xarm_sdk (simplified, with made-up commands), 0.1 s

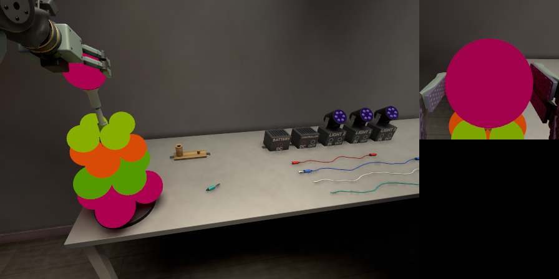R 804 221 498, 86 0 -51, 1 -100 1, 96. Base. Head -9 30. Camera 245 -14 587, 86 -14 -50, -16 -99 0
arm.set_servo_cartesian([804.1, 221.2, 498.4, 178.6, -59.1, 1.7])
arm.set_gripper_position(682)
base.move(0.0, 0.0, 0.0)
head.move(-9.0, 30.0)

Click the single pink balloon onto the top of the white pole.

arm.set_servo_cartesian([804.8, 221.0, 497.4, 178.5, -59.1, 1.5])
arm.set_gripper_position(640)
